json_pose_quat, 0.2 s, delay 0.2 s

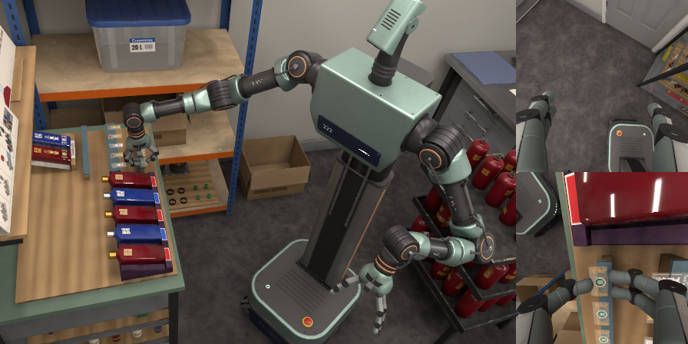R 417 -638 45, -8 4 -100, 86 -50 -10, 20, tips 0 -20 131, 12 16 130, -12 19 131. L 422 310 212, 43 0 -90, 0 -100 0, 126, tips 0 75 145, 12 -74 147, -12 -74 147. Base. Camera 1157 427 1331, -58 -41 -71, -67 73 13
{"right": {"position": [0.417, -0.638, 0.045], "rotation": [0.040, -0.867, -0.497, 0.026], "gripper": 0.020, "thumb": [0.000, -0.020, 0.131], "index": [0.012, 0.016, 0.130], "middle": [-0.012, 0.019, 0.131]}, "left": {"position": [0.422, 0.310, 0.212], "rotation": [0.000, 0.975, 0.002, 0.222], "gripper": 0.126, "thumb": [0.000, 0.075, 0.145], "index": [0.012, -0.074, 0.147], "middle": [-0.012, -0.074, 0.147]}, "base": [0.000, 0.000, 0.000]}

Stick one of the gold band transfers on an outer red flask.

{"right": {"position": [0.417, -0.638, 0.048], "rotation": [0.050, -0.866, -0.496, 0.031], "gripper": 0.017, "thumb": [0.000, -0.017, 0.128], "index": [0.012, 0.019, 0.132], "middle": [-0.012, 0.016, 0.130]}, "left": {"position": [0.421, 0.309, 0.212], "rotation": [0.001, 0.975, 0.002, 0.222]}}
